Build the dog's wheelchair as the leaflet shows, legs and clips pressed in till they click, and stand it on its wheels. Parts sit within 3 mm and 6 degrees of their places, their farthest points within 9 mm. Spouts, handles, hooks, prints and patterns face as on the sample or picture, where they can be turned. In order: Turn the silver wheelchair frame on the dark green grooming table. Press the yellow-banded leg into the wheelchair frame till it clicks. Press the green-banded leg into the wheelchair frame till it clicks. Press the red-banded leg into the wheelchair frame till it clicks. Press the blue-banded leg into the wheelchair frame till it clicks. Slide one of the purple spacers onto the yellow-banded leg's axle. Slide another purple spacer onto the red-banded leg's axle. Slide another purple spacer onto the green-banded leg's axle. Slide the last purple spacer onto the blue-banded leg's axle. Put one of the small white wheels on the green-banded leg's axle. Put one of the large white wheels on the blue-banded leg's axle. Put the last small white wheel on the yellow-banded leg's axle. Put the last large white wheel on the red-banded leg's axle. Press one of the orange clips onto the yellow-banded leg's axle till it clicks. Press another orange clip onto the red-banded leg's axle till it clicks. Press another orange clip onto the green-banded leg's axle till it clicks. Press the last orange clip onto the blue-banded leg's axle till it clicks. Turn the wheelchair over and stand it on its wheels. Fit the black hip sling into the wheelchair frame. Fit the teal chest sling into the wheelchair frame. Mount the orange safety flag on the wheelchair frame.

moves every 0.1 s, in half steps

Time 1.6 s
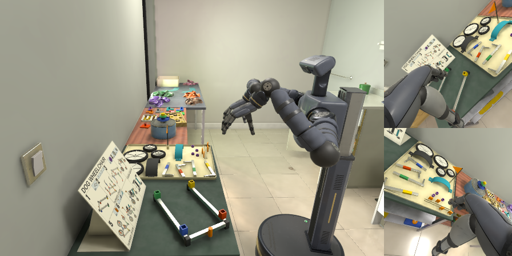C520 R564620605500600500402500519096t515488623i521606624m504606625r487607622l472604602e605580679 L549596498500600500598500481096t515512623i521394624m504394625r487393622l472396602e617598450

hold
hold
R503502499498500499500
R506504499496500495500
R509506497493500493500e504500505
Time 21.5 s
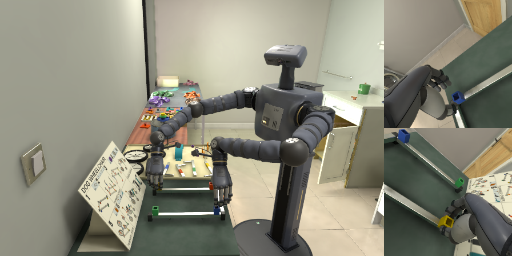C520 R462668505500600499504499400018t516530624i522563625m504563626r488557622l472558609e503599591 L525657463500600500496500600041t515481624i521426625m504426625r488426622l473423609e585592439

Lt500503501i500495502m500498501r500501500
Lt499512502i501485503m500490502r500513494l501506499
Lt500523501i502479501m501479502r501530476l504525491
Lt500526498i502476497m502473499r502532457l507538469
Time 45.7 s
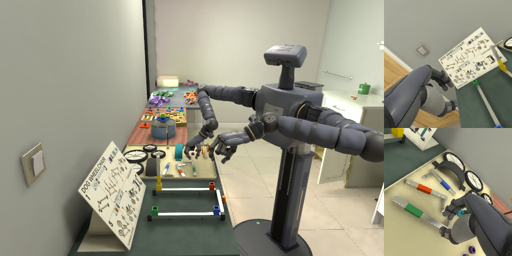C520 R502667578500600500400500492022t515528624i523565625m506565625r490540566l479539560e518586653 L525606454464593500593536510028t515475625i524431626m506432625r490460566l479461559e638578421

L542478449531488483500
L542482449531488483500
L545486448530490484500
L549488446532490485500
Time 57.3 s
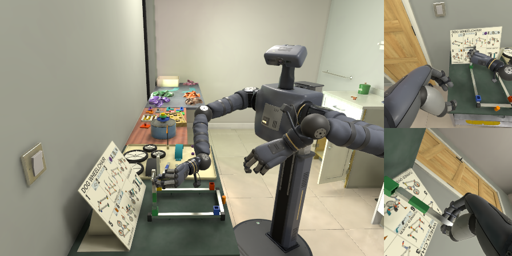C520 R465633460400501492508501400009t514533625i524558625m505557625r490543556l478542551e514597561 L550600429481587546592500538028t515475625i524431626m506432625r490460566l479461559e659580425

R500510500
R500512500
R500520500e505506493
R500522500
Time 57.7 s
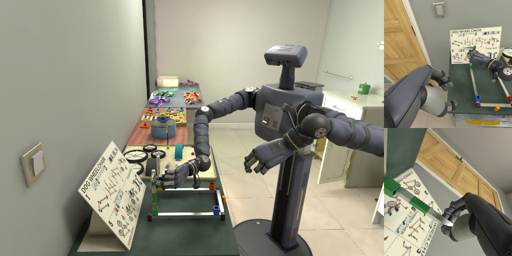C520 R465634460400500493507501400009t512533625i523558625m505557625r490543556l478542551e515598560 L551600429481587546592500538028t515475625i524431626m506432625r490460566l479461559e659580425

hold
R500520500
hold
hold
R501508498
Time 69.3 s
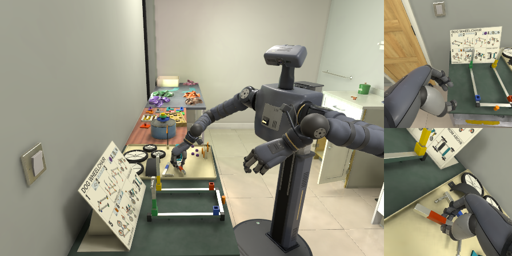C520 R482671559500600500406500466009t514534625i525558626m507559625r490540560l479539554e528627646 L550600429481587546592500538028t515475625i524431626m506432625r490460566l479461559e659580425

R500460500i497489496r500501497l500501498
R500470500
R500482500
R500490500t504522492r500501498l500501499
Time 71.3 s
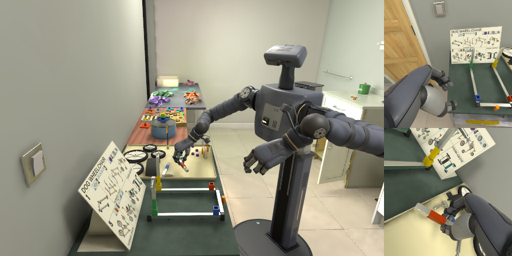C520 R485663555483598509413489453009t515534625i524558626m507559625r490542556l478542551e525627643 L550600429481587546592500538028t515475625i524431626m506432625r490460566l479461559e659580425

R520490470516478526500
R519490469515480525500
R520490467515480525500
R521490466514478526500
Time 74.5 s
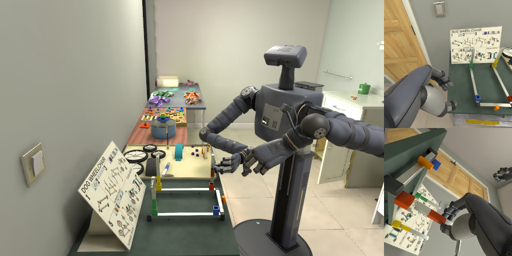C520 R526644507400503496504495400009t516534625i524558626m507559625r490542556l478542551e522638593 L550600429481587546592500538028t515475625i524431626m506432625r490460566l479461559e659580425

R497506501502500504500
R498508499
R500510500
R500510500
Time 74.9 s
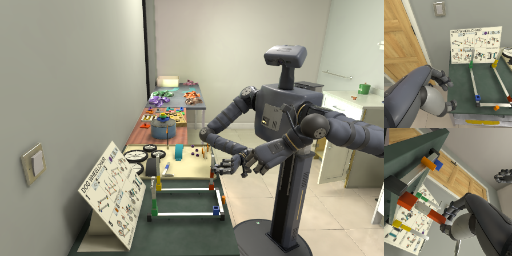C520 R526646507400501496504496400009t516534625i524558626m507558625r490543556l478542551e522638593 L550600429481587546592500538028t515475625i524431626m506432625r490460566l479461559e659580425

R499510502t502522492
R500514500
R502520501
R502520501501498498500
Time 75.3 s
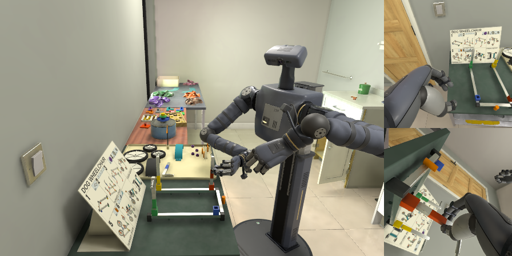C520 R526647507400500496504495400009t513534625i524558626m507558625r490543556l478542551e523639594 L551600429481587546592500538028t515475625i524431626m506432625r490460566l479461559e659580425

hold
Rt508522492m499491496
hold
R500512500
R500502500
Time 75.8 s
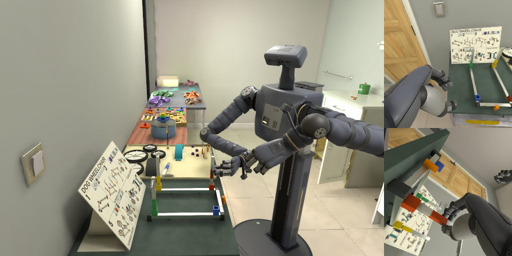C520 R525647507400500495505495400009t512534625i524558626m506558625r490543556l478542551e523639594 L551600429481587546592500538028t515475625i524431626m506432625r490460566l479461559e659580425

R500492500
R500484500
R500478500e493488493
R502484501
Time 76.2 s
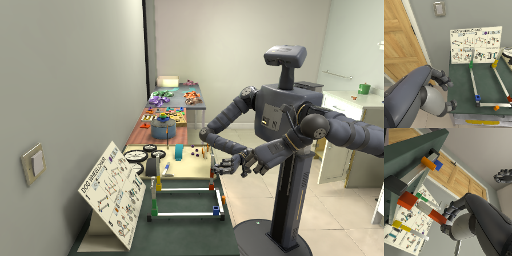C520 R525645507400501495505496400009t515534625i524559626m506558625r490543556l478542551e522638594 L550600429481587546592500538028t515475625i524431626m506432625r490460566l479461559e659580425

hold
hold
hold
R500500500502500501500
R500502500504500501500
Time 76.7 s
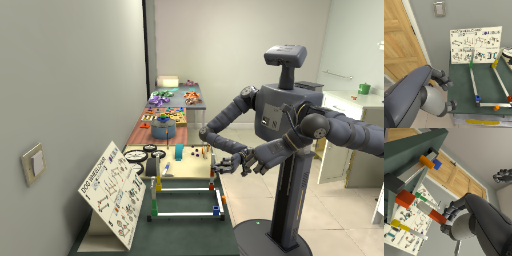C520 R526644507400501495505497400009t515534625i524559626m506558625r490543556l478542551e521637593 L550600429481587546592500538028t515475625i524431626m506432625r490460566l479461559e659580425

R500502500506500499500
R500502500506500499500
R498504499507500500500
R498504499508500498500
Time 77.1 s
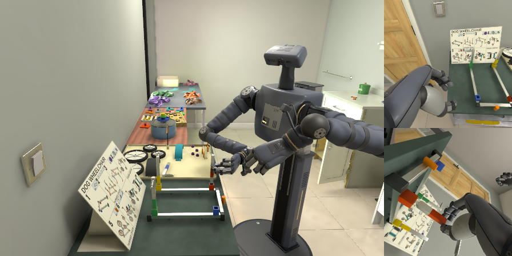C520 R525645507400501495505503400009t515534625i524559626m506558625r490543556l478542551e521637593 L550600429481587546592500538028t515475625i524431626m506432625r490460566l479461559e659580425

R500502500508500498500
R500502500506500499500
R500506500503500499500i498487495m499492497
R500508500503500499500
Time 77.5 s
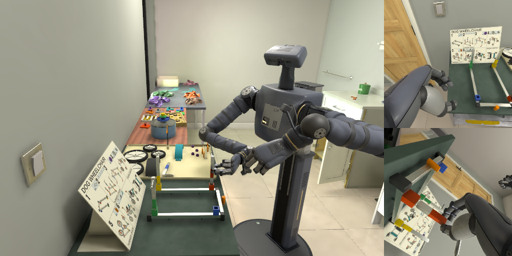C520 R525646506400502495505506400009t515534625i525559626m506558625r490543556l478542551e521637593 L550600429481587546592500538028t515475625i524431626m506432625r490460566l479461559e659580425

R500510500
R500510500
R502514501
R502518501
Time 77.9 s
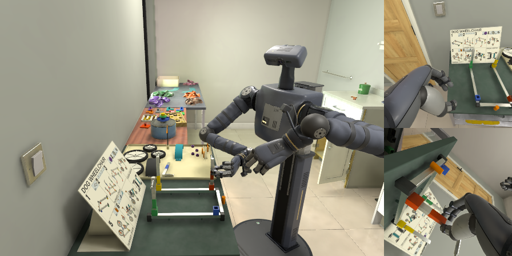C520 R526649506400503495505507400009t516534625i525558626m505558625r490543556l478542551e522638593 L550600429481587546592500538028t515475625i524431626m506432625r490460566l479461559e659580425

hold
hold
R499500502
hold
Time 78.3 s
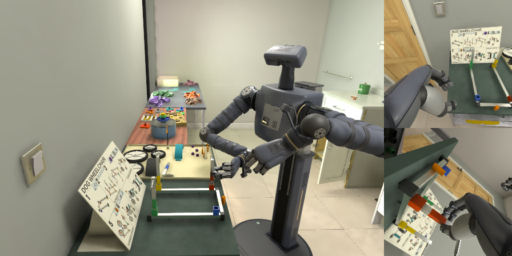C520 R525650507400503495505507400009t516534625i525559626m505558625r490543556l478542551e522638593 L550600429481587546592500538028t515475625i524431626m506432625r490460566l479461559e659580425

hold
hold
R500504500t505534485i495481492m500488494
R501510498t508546473i493474487m500481489
R503516499501500503500t508547472
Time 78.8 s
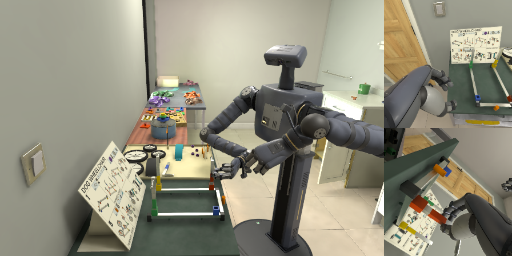C520 R525651506400502495505507400008t515535625i525558626m504558625r490543556l478542551e523639593 L550600429481587546592500538028t515475625i524431626m506432625r490460566l479461559e659580425

R502518501i493473486m500480488
R502522501m501480489
R500524500i493472486e504502498
R500530500500500500500
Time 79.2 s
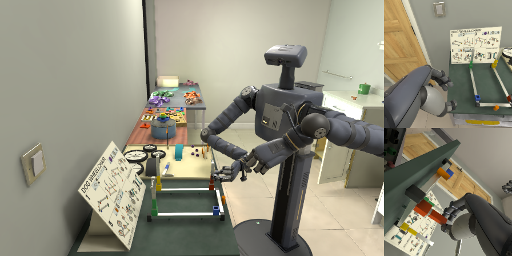C520 R526654506400500495505506400008t514535625i524558626m506558625r490543556l478542551e523639593 L551600429481587546592500538028t515475625i524431626m506432625r490460566l479461559e659580425

R499540502
R501544503t509547471i495475488m499479488
R501546503
hold
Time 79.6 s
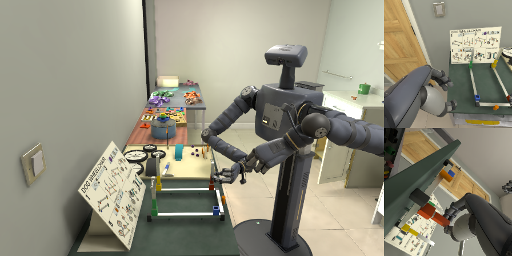C520 R526657506400499495505504400008t505534624i521557626m506557625r490543556l478542551e524640594 L551600430481587546592500538028t515475625i524431626m506432625r490460566l479461559e659580425

hold
hold
R501522503
R501510503
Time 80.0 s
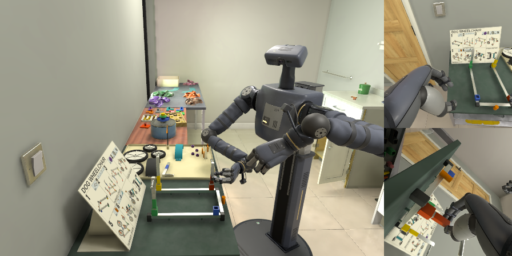C520 R526657506400500495505504400008t505534624i521557626m506557625r490543556l478542551e524640594 L551600429481587546592500538028t515475625i524431626m506432625r490460566l479461559e659580425

R501500503
R501494503
R501494503
hold
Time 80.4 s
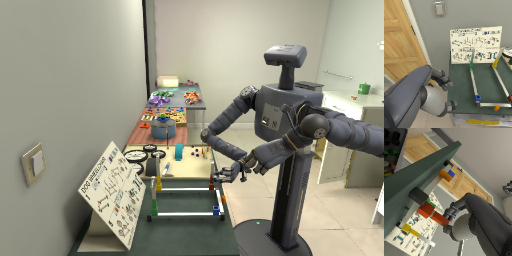C520 R526656507400501495505506400008t508534624i522558626m507557625r490543556l478542551e524640594 L550600429481587546592500538028t515475625i524431626m506432625r490460566l479461559e659580425

R500496500t513548472i496474487
R500498500502500501500
R500498500
hold
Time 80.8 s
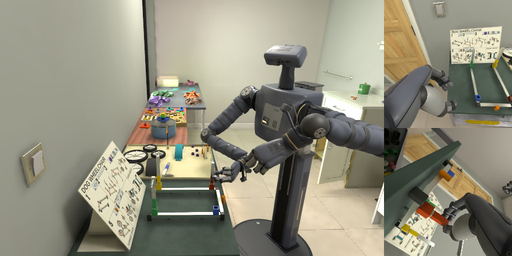C520 R526655507400501495505507400008t509534624i524557626m507557625r490543556l478542551e524640594 L550600429481587546592500538028t515475625i524431626m506432625r490460566l479461559e659580425

hold
hold
hold
hold
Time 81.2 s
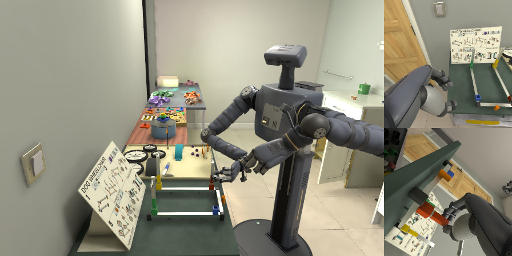C520 R526655507400501495505506400008t509534624i524557626m507557625r490543556l478542551e524640594 L550600429481587546592500538028t515475625i524431626m506432625r490460566l479461559e659580425

hold
hold
Rt511548472i494475487
hold
R500500500503500499500
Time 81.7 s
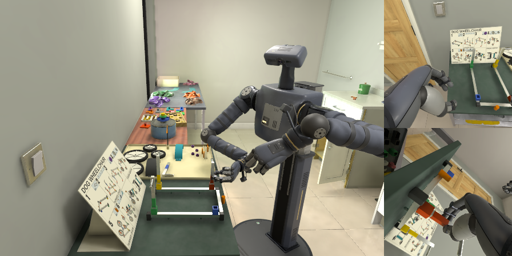C520 R526655507400501495505507400008t508534624i524557626m507557625r490543556l478542551e524640594 L550600429481587546592500538028t515475625i524431626m506432625r490460566l479461559e659580425

hold
hold
hold
hold
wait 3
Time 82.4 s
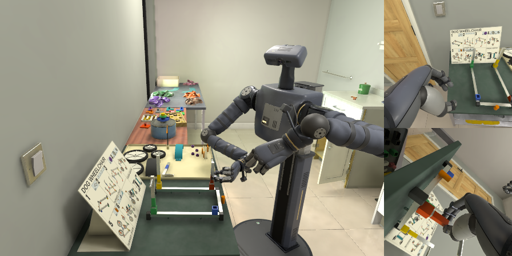C520 R526655507400501495505507400008t508534624i524557626m507557625r490543556l478542551e524640594 L550600429481587546592500538028t515475625i524431626m506432625r490460566l479461559e659580425

hold
hold
hold
hold
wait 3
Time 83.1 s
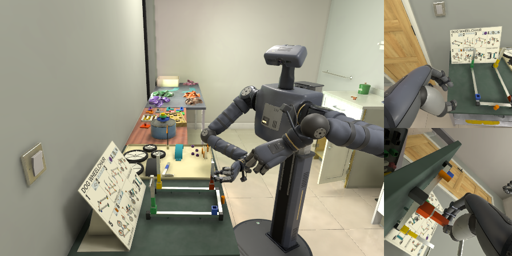C520 R526655507400501495505507400008t508534624i524557626m507557625r490543556l478542551e524640594 L550600429481587546592500538028t515475625i524431626m506432625r490460566l479461559e659580425

R499502502500502500500
R499504502496504499500t507538482i496480491m498485492
R499502502496504499500t502514496i498493498m499494498e501500496
Rt500499500i499501500m501501500
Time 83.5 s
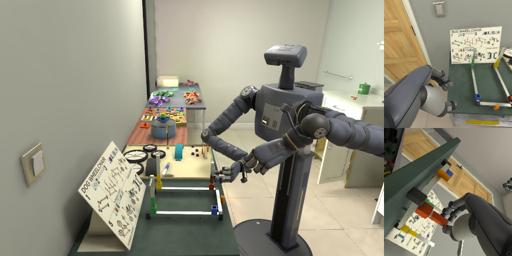C520 R526655507400501498502503400010t509533625i526558626m505557625r490543556l478542551e525641593 L551600429481587546592500538028t515475625i524431626m506432625r490460566l479461559e659580425

Rt499498500i497503500m502502500
R500502500t500498500i499504500m501503500
Rt500497499i500504500m500504500
R503500499t504491499i499509499m500511500r500500503l500498504
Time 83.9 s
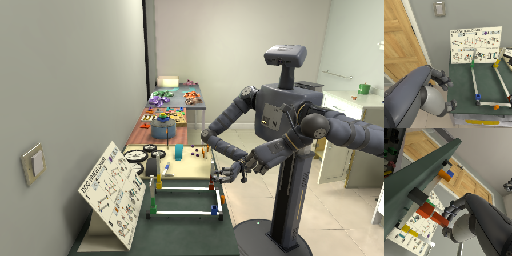C520 R526656507400501498502504400018t508529624i524562626m507561625r490543556l478542551e524640593 L550600429481587546592500538028t515475625i524431626m506432625r490460566l479461559e659580425

R509500501t505493499m500508500r500499504l500499503
R516500501t505497500r500498507l501498506
R529500500l501500503
R536500500t502502500r500501503l500500503
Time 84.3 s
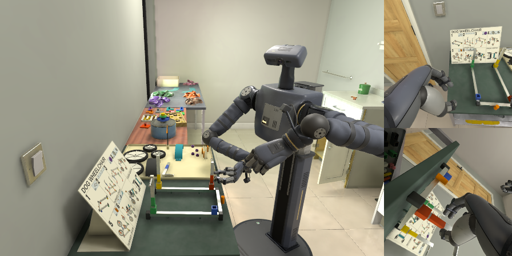C520 R530656507400501498502504400029t514524624i524569625m507568625r490541563l479540557e526642592 L550600429481587546592500538028t515475625i524431626m506432625r490460566l479461559e659580425

R530498501t501501500r500500502l500500502
R522498500i500499500r500500502l500499503
R512500501r500499502l501499502
hold
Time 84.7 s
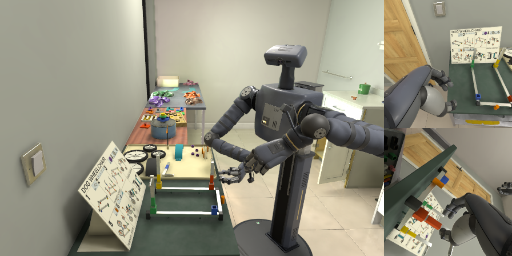C520 R535656507400501498502504400028t514525624i523568625m507568625r490541566l479539560e529644590 L550600429481587546592500538028t515475625i524431626m506432625r490460566l479461559e659580425

hold
B499500500
B491500500
B476500500
B462500499
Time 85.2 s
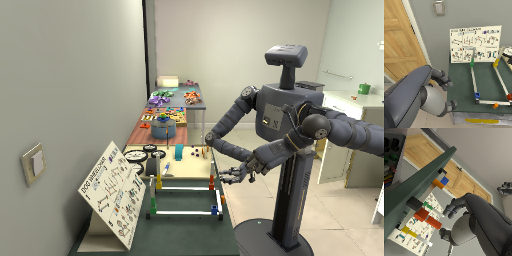C520 R537656509400502498502505400028t514525624i523568625m507568625r490540566l479539560e533644592 L553601431482587546592499538028t515475625i524431626m506432625r490460566l479461559e663580427

B452500499
B448500499
B451500499
B460500499
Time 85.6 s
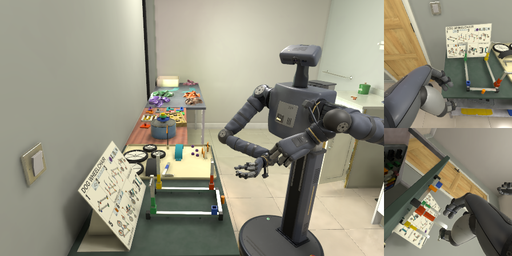C520 R558655520400501498502504400028t514525624i523568625m507568625r490540566l479539560e553644603 L574600442481587546592500538028t515475625i524431626m506432625r490460566l479461559e682580437

B474500500
B491500502
B504500510
B512500525
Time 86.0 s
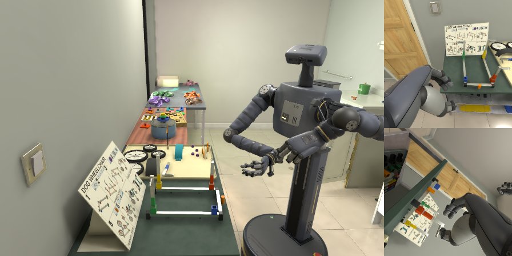C520 R564655522400501497503504400028t514525624i523568625m507568625r490540566l479539560e558644604 L581600444480587546592500539028t515475625i524431626m506432625r490460566l479461559e689580440

L498502496 B517501542
B522501555
L507498497 B525501563
R501500498 B526502566
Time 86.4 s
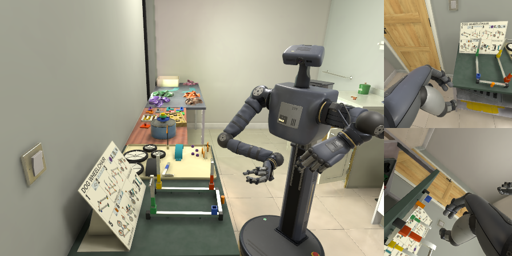C520 R566656503402501481519504402028t514525624i523568625m507568625r490540566l479539560e547644584 L595600429474587542585500553028t515475625i524431626m506432625r490460566l479461559e702580442

L498502499 B526502565
B524501557
B519501547
B514501536
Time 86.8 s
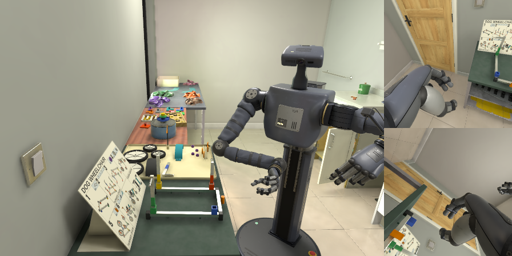C520 R572656482407501464536505407028t514525624i523568625m507568625r490540566l479539560e539644559 L614600414466587537574500567028t515475625i524431626m506432625r490460566l479461559e717580448

L499498504 B507500519
L498498503
R498500503 L495498504
hold
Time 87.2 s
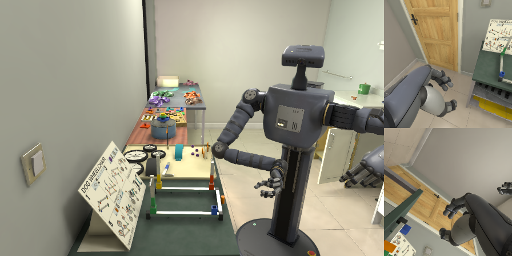C520 R573656479408501461539504408028t514525624i523568625m507568625r490540566l479539560e538644554 L617600413465587536572500570028t515475625i524431626m506432625r490460566l479461559e720580449

hold
hold
hold
hold
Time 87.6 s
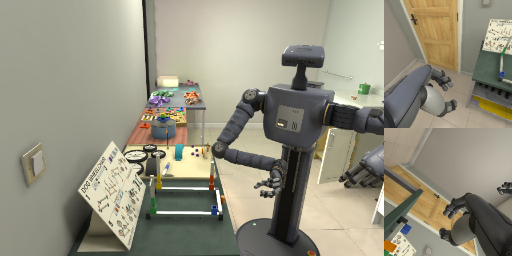C520 R573656479408501461539504408028t514525624i523568625m507568625r490540566l479539560e537644554 L617600413465587536572500570028t515475625i524431626m506432625r490460566l479461559e719580449

R489502509504498498500t501503500i500497500m500497500
R478504519509494494500t501505500i500499500
R460508531515488489500t502519495i499492498m499491497r500500498l500501498
R445510542521484483500t501503500i500499500m500498500r500499500l500500499
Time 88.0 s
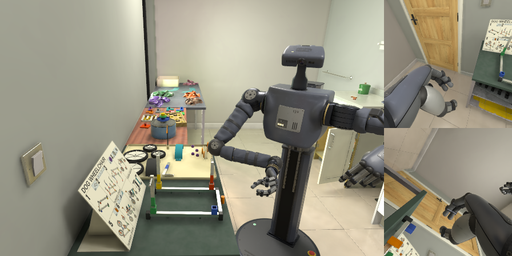C520 R568657483410508457544509411018t515532623i523565625m506564624r490541565l479539559e531642561 L617600413465587536572500570028t515475625i524431626m506432625r490460566l479461559e720580449

R437512549525484481500t501514495i499492498m500492497r500500499l500500498e418444577
R435512553525484481500t499491503i501503502m500503502r500500501l500500501e420430581
R437512554527482482500i501503501r500500501
R438512555527482482500
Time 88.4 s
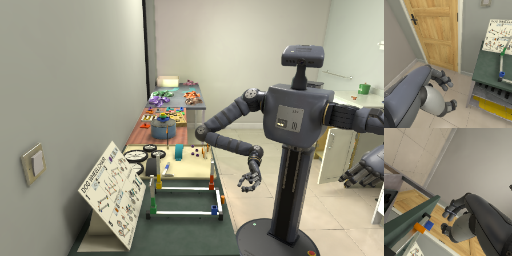C520 R555661494419530449557519420016t515532624i524564625m506563625r490540565l478539559e513627579 L617600413465587536572500570028t515475625i524431626m506432625r490460566l479461559e720580449

R436510558527482482500
R434510561528482483500m500501500
R434510564529484486500
R436510565531484487500e491402595
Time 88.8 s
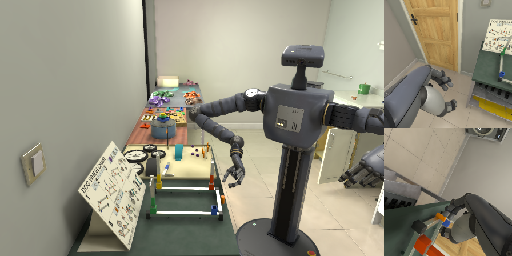C520 R541664507431550448570527434022t515528625i524565625m506565625r490540566l478539559e505606603 L617600413465587536572500570028t515475625i524431626m506432625r490460566l479461559e720580449

R434508569532482488500e504404587
R431506569531484490500
R434504564530488491500
R436502558528490495500
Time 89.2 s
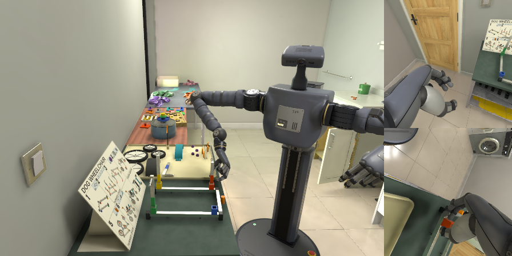C520 R527666523442567454579534450022t515528625i524565625m506565625r490540566l478539559e508589621 L617600413465587536572500570028t515475625i524431626m506432625r490460566l479461559e720580449

R433502556527490496500
R428500555528490495500
R425500553529492493500
R418500553530492491500
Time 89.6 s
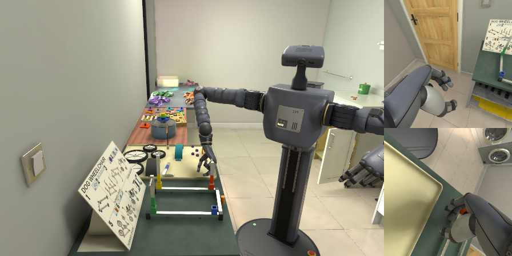C520 R511666535447577464584540463022t515528625i524565625m506565625r490540566l478539559e513585630 L617600413465587536572500570028t515475625i524431626m506432625r490460566l479461559e720580449

R411498553531492487500
R408498553530494481500
R407498551527494478500
R411500548525494474500
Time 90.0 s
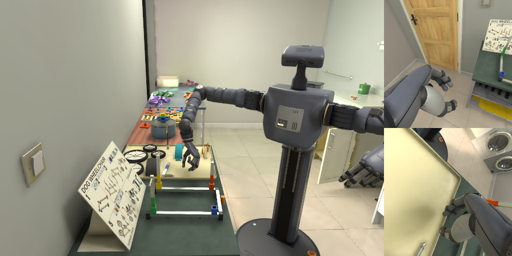C520 R491666548460589479590535475022t515528625i524565625m506565625r490540566l478539559e512583628 L617600413465587536572500570028t515475625i524431626m506432625r490460566l479461559e720580449

R418500546522496471500
R421500545520496470500
R425502543519494469500
R430504539516494470500
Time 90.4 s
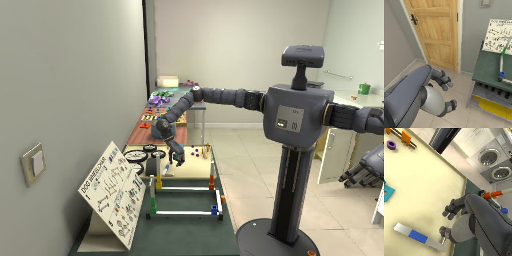C520 R474666558483598492597516483022t515528625i524565625m506565625r490540566l478539559e505584615 L617600413465587536572500570028t515475625i524431626m506432625r490460566l479461559e720580449

R436504536514494473500
R452502528511496481500
R472502517508498488500
R487502508
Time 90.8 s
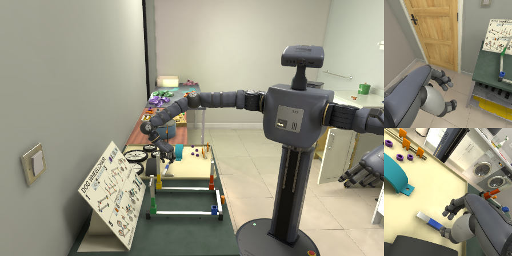C520 R465667564500600499599500487022t515528625i524565625m506565625r490540566l478539559e502589599 L617600413465587536572500570028t515475625i524431626m506432625r490460566l479461559e720580449

hold
hold
R499500502500500500500
hold
